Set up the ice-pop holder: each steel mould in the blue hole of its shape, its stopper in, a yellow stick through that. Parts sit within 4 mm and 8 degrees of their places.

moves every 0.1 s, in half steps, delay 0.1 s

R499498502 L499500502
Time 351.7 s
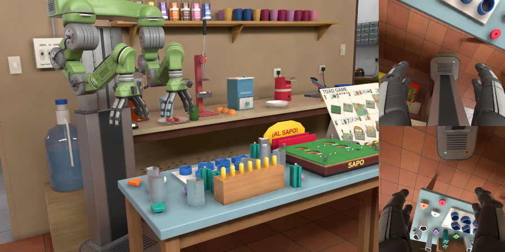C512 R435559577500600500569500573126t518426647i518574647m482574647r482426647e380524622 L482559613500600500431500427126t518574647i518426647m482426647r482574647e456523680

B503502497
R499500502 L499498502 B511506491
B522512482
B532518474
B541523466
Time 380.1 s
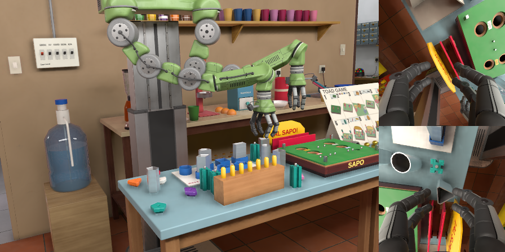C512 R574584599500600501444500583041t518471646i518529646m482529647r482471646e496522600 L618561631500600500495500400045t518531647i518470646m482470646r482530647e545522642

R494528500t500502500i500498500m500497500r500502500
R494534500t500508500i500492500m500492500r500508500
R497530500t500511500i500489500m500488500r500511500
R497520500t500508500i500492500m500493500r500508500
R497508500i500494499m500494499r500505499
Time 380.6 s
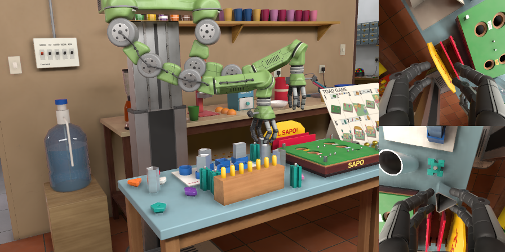C512 R574592599500600501443499582023t518481646i518520646m482520647r482480646e496523600 L619561631500600500495500400045t518531647i518470646m482470646r482530647e545522642

Rt500506498i500490497m500489496r500510497
Rt500505498i500492497m500490497r500509497
Rt500506498i500493498
hold
R497496500
R496492502
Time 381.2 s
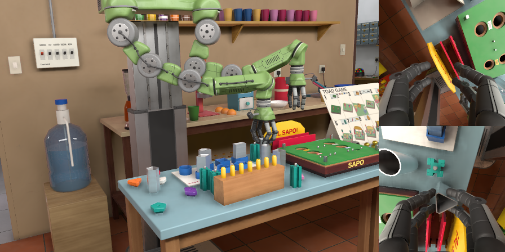C512 R574592599500600501443499582017t518483646i518516645m482517646r482482646e496524600 L619561631500600500495500400045t518531647i518470646m482470646r482530647e545522642

R496478502
R497462500
R494436498500502500500
R488416490499504502500
R478406479500506500500t500506498i500492497m500489496r500510497
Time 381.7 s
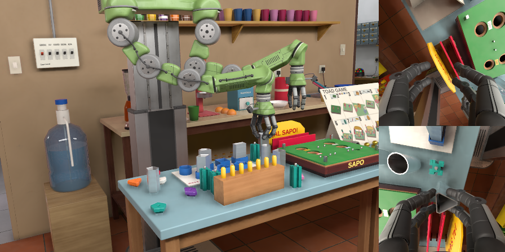C512 R573579598500600500444500583017t518483646i518516645m482518646r482482646e495522600 L619561631500600500495500400045t518531647i518470646m482470646r482530647e545522642

R467410467500506500500t500507498i500490497m500488496r500511497
R452428452499506502500m500487496
R441450440499506502500
R434476429500506503500i500490496m500488496r500511496
R430494425500504503500t500507497
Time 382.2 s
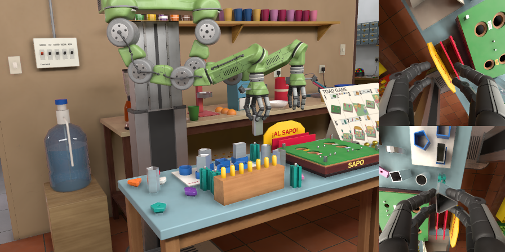C512 R560563584501600500449500586016t518483646i518515646m482517646r482483646e485521594 L618561631500600500495500400045t518531647i518470646m482470646r482530647e546522642

R428504424499504502500
R428506424499506502500
R428508424500506503500
R428510424500506503500
R428514424499506502500
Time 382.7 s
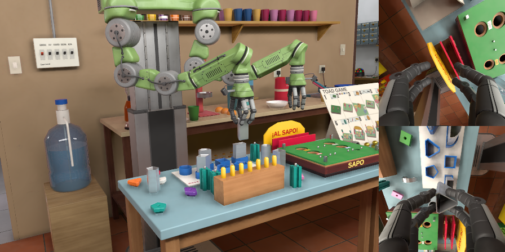C512 R543564566501600501453500588016t518483646i518515645m482517646r482483646e471526588 L618561631500600500495500400045t518531647i518470646m482470646r482530647e546522642

R430520425499506502500
R434536432499506502500
R444550440
R462558461500504500500t500506498i500493498m500490497r500510497
R481554482500504500500t500507498i500492497m500489496r500511496
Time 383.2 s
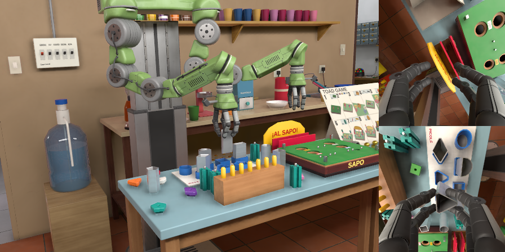C512 R526574548500600500457500590016t518483646i518515645m482517646r482483646e460533585 L618561631500600500495500400045t518531647i518470646m482470646r482530647e546522642

R491536495t500504498i500495498m500493497r500508497
R496516499t500505498i500493498m500491497r500509497
R497504500i500495498m500492497r500507497
Rt500504499r500507498
Ri500494498
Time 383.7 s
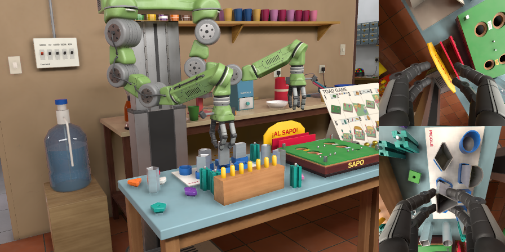C512 R525581547500600501458500591017t518483646i518516646m482517646r482483646e460535585 L619561631500600500495500400045t518531647i518470646m482470646r482530647e546522642

hold
R496500502
R496508502
R496516502
R496522502
